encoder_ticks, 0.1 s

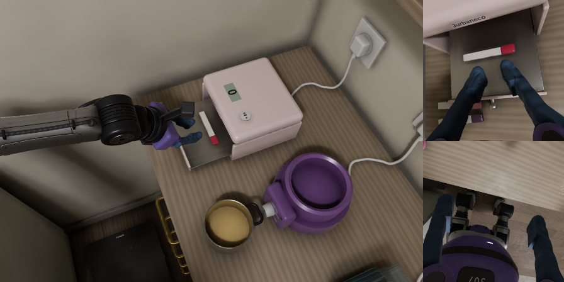R joints 96 9 -83 89 96 -98 81, 444 19 203, 0 0 -100, 0 -100 0, 100. L joints 103 92 -120 91 76 -33 11, 499 641 66, 65 13 -75, 9 -99 -10, 21. Torso joints 171. Camera 393 274 698, 19 45 -87, 93 -38 1
3143,2148,1103,3064,3142,934,2973,100,3217,3093,682,3085,2909,1677,2176,21,171

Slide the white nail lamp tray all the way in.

3143,2148,1103,3063,3142,934,2973,100,3213,3088,680,3081,2896,1686,2191,21,171
